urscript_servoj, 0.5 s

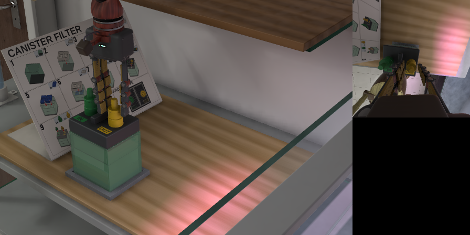R joints 9 -5 17 87 0 79 -31, 515 -77 1073, 1 -1 -100, 38 -92 1, 40. Torso joints 21. Base. Camera -50 -1042 1681, 53 69 -50, 79 -61 0
servoj([0.1569, -0.0796, 0.3006, 1.5252, -0.0033, 1.3859, -0.5494])
rq_move(177)
set_torso([0.021])
set_base([0.000, 0.000, 0.0000])

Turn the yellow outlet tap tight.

servoj([0.1572, -0.0772, 0.3002, 1.5231, -0.0033, 1.3888, -0.5537])
rq_move(212)
set_base([0.000, 0.000, 0.0002])
